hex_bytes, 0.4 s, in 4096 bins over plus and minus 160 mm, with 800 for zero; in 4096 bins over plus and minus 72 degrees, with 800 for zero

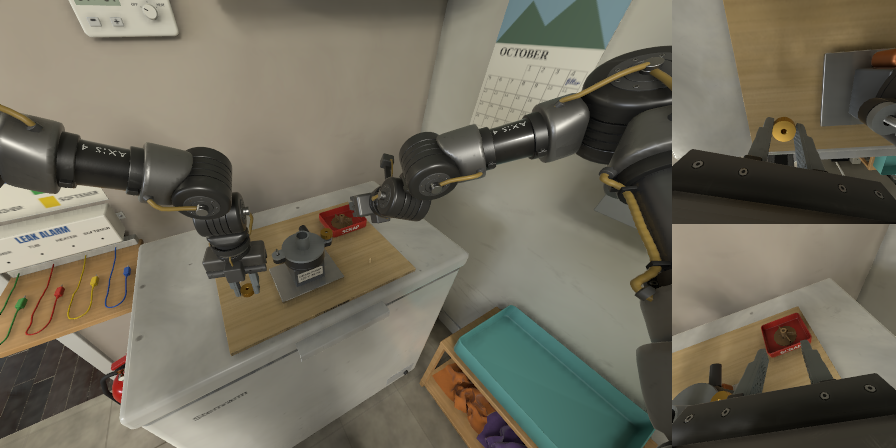R 70 369 545, -25 57 78, 95 0 30, 46. L -199 468 353, 0 100 0, 98 0 19, 29. Base. Camera 548, 0 62 78, 100 0 0

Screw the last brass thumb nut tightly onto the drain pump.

80080080080080080095489E8D042D7FD7FE69DFFF800800800
